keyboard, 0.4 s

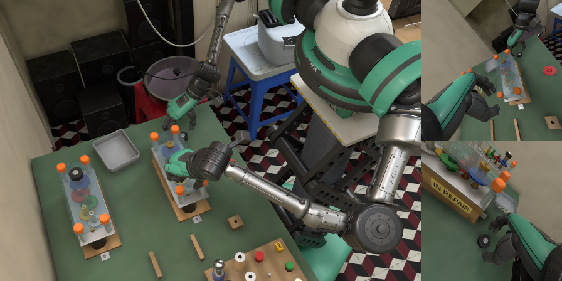R -97 1050 904, -1 100 -2, -89 -1 -45, 52, tips 15 13 124, 24 80 126, 6 80 125, -10 40 64, -22 40 58. L -53 867 585, 0 100 0, 68 0 -73, 29, tips 15 -26 124, 24 -70 125, 6 -69 125, -10 -40 66, -21 -39 59. Base. Camera 1085, 0 77 63, 100 0 0

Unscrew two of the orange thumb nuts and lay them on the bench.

R> a2 r56 s4 e12 x16 thumb 0 8 0 index 0 -10 -1 middle 0 -8 0 ring 0 0 2 little 1 -1 1 L> a9 f9 w6 e16 z2 thumb 0 7 2 index 0 -2 2 middle 0 -2 1 ring 0 0 2 little 0 0 2
